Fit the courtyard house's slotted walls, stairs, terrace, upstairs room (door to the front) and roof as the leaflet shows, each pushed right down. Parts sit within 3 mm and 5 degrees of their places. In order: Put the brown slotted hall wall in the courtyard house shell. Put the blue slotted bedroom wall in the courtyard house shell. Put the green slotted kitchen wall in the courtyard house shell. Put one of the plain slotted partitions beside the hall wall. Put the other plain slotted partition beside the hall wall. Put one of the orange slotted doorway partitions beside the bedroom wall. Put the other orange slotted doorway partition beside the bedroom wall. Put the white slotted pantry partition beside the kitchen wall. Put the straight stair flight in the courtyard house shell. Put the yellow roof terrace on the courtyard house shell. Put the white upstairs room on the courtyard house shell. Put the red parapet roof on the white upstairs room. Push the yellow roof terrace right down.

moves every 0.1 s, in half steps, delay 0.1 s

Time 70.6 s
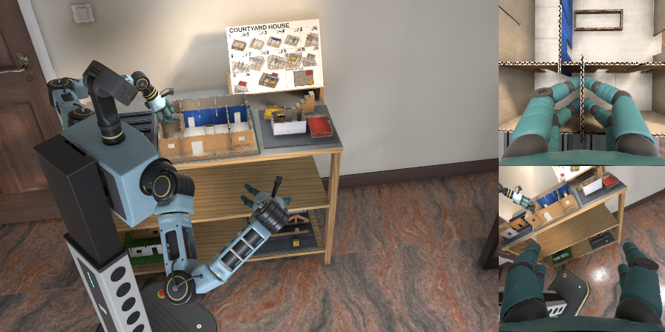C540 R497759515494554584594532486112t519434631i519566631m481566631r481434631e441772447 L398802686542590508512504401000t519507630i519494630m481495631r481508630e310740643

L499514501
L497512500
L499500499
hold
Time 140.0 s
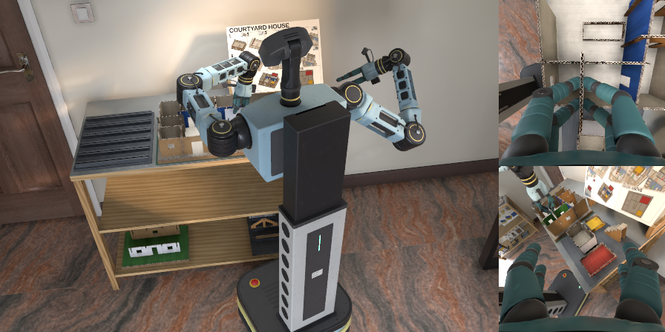C540 R581759679419554523545532583112t519434631i519566631m481566631r481434631e626773603 L472787674477597493487505599000t519507630i519494630m481494631r481507630e433728622

L499514497
L499514497
L499512497
L499510497
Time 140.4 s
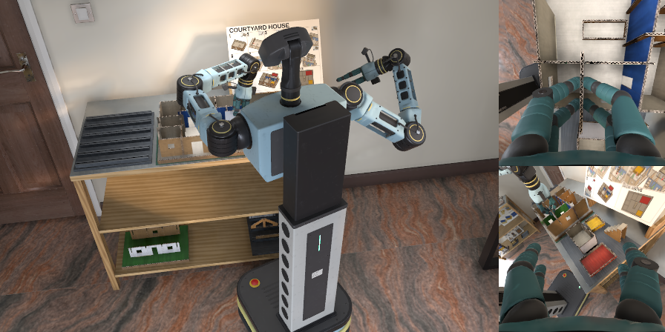C540 R581759679419554523545532583112t519434631i519566631m481566631r481434631e626773603 L472789674478597493487505599000t519507630i519494630m481494631r481507630e433730622

L499510497
L499510497
L499512497
L499514497
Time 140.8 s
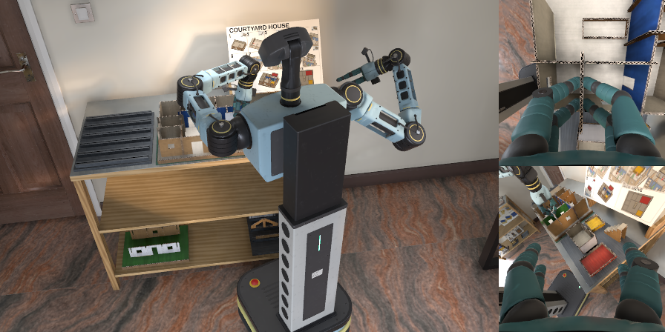C540 R581759679419554523545532583112t519434631i519566631m481566631r481434631e626773603 L472791674477597493487505599000t519507630i519494630m481494631r481507630e433730622

L500514496
L500514496t499479487m500537469
L500514496
L500514496
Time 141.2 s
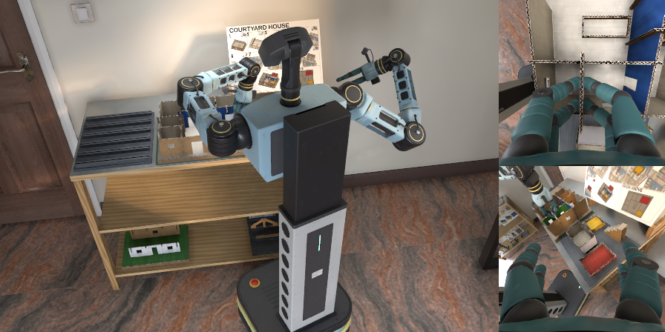C540 R581759679419554523545532583112t519434631i519566631m481566631r481434631e626773603 L472793674477597493487504599000t519507630i519494630m481494630r481507630e433732622

L500516496
L499516497
L499516497
L500514496
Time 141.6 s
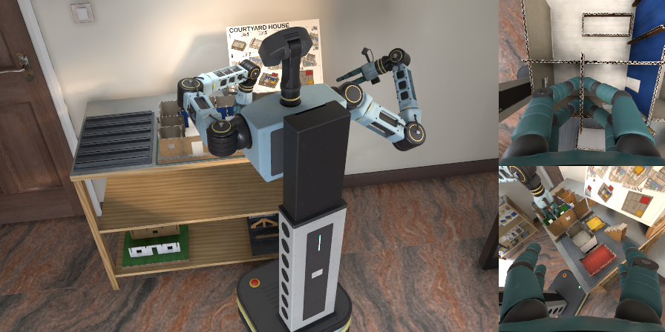C540 R581759679419554523545532583112t519434631i519566631m481566631r481434631e626773603 L472796674478597493487505599000t518507630i519494630m481494630r481507630e433733622

L500514496
L500514496
L500516496
L498516495
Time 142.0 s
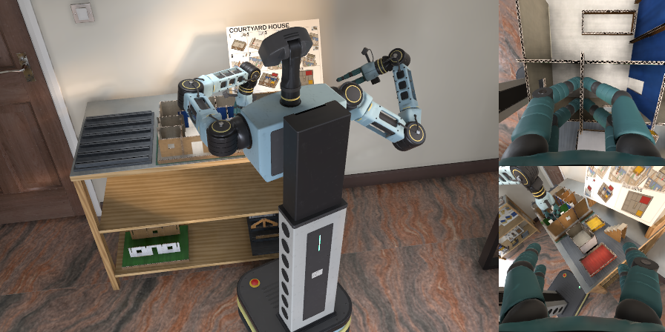C540 R581759679419554523545532583112t519434631i519566631m481566631r481434631e626773603 L473799674478597493487504599000t518507630i519494630m481494630r481507630e433734623

L498516495
L500514496
L500514496
L500514496
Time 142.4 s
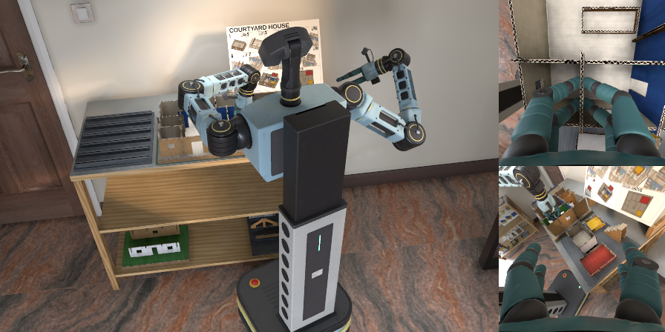C540 R581759679419554523545532583112t519434631i519566631m481566631r481434631e626773603 L472801674478597493487504599000t518507630i519494630m481494630r481507630e433735623

hold
L499498497
hold
hold
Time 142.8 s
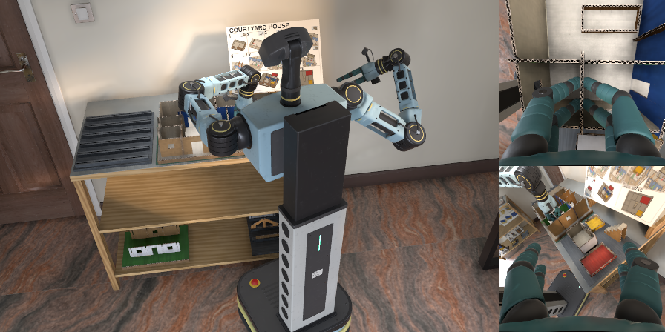C540 R581759679419554523545532583112t519434631i519566631m481566631r481434631e626773603 L472802674478597493487504599000t518507629i519494630m481494630r481507630e433735623

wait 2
Lt500479488r500464473
Lt500485492i500528481m500528481r500473483
Lt500495498i500509496m500509496r500491496
L500496496t500501500i500499500m500499500r500501500
L500490496t500503500i500497500m500497500r500503500
L497484496t500505500i500494500m500494500r500505500
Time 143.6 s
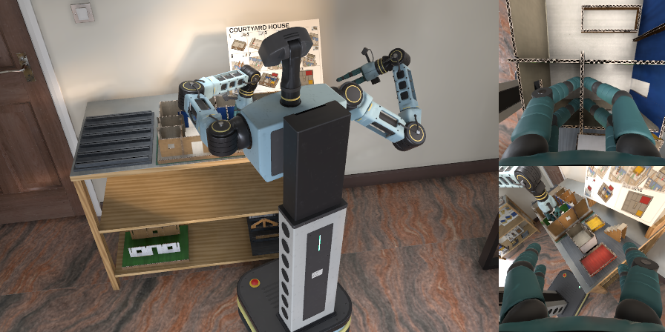C540 R581759679419554523545532583112t519434631i519566631m481566631r481434631e626773603 L473801674478597493487504599001t519509630i519492631m481492631r481509631e433735623

L497468496t500518500i500481499m500481499r500517499
L499450497t500516501i500483500m500483500r500517500
L499426497t500510501i500488500m500488500r500512500
L494406495
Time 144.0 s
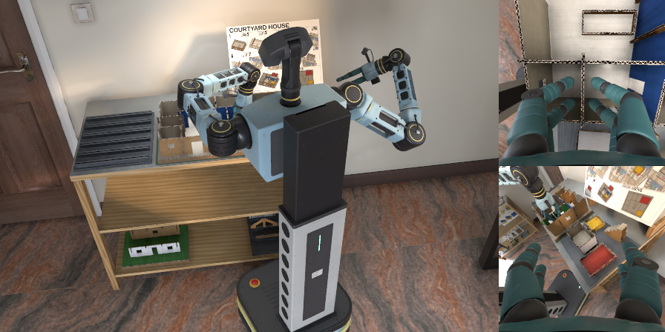C540 R581759679419554523545532583112t519434631i519566631m481566631r481434631e626773603 L472797674478597493488504599028t519523630i519478631m481479631r481522631e433733622

L476398484499508502500r500501500
L454402471499518506500
L426422456500532509500
L402444444501540512500
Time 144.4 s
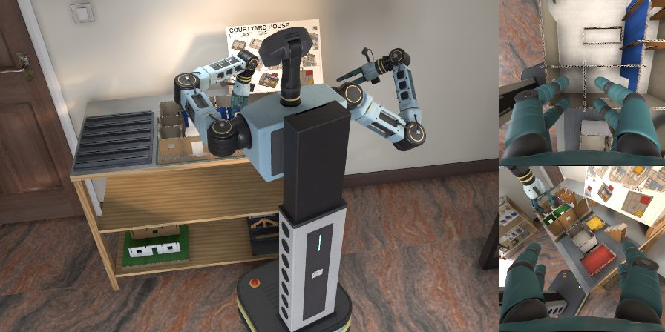C540 R581759679419554523545532583112t519434631i519566631m481566631r481434631e626773603 L470782673476597494491504600035t519526631i519474631m481474631r481526631e430726620

L388460437502546514500
L383468433501548516500
L382470432503548517500
L383472430504548515500
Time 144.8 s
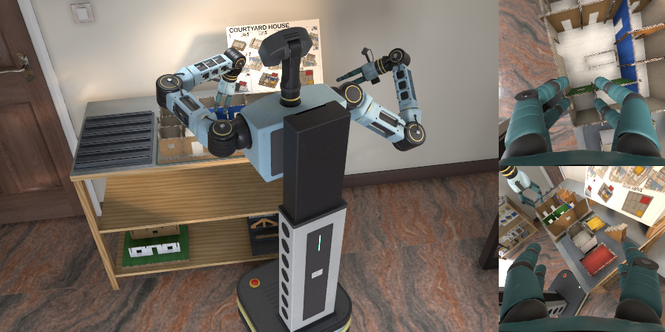C540 R581759679419554523545532583112t519434631i519566631m481566631r481434631e626773603 L453774664469595502515502599035t519526631i519474631m481474631r481526631e416721608

L381472430505550513500
L381472430507550514500
L381472430507550514500
L381474430508548515500
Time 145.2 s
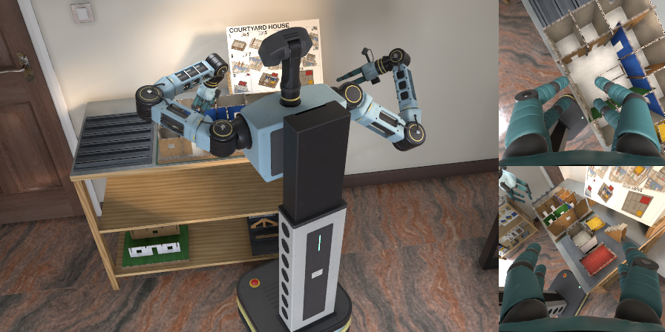C540 R581759679419554523545532583112t519434631i519566631m481566631r481434631e626773604 L434769654464592515541501591035t519526631i519474631m481474631r481526631e403721589

L381472430509548513500
L382472432510548511500
L385474434510546511500
L394476438508544511500
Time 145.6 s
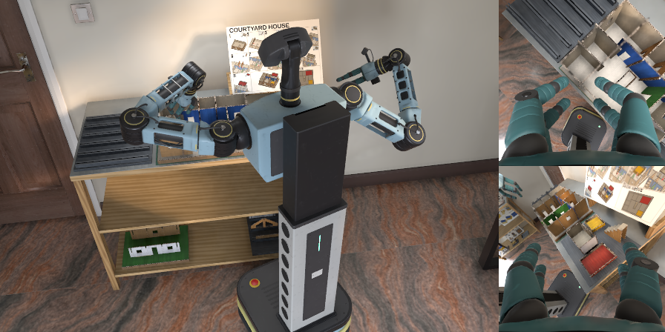C540 R581759679419554523545532583112t519434631i519566631m481566631r481434631e626773604 L413764642465588531566500575035t519526631i519474631m481474631r481526631e396728555

L415480450507534508500
L440486463506524505500
L466492479505514504500
hold
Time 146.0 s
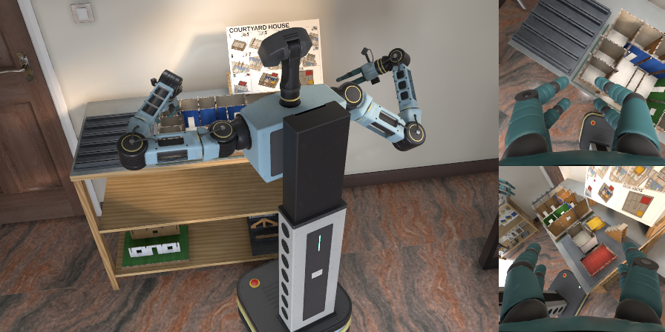C540 R581759679419554523545532583112t519434631i519566631m481566631r481434631e626773604 L400762635468586541578499562035t519526631i519474631m481474631r481526631e398732542

hold
L499498497
hold
hold
hold
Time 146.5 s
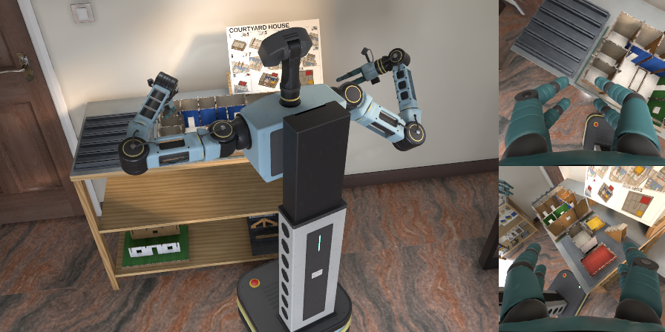C540 R581759679419554523545532583112t519434631i519566631m481566631r481434631e626773604 L398761634468585542580500560035t519526631i519474631m481474631r481526631e399733539

hold
L500500500
L502500501
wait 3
B500501500
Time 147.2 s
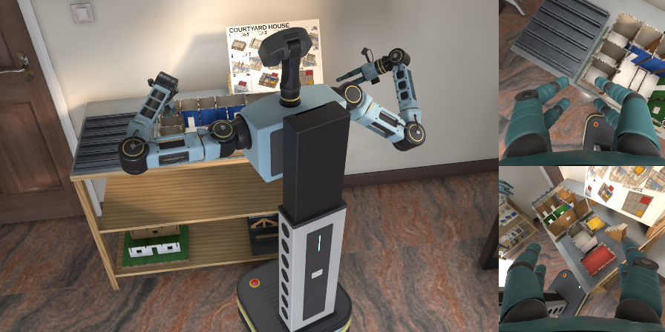C540 R581759679419554523545532583112t519434631i519566631m481566631r481434631e626773604 L398761635468585542580500560035t519526631i519474631m481474631r481526631e398733539

B501507500
B502519500
B503531500
B503542500
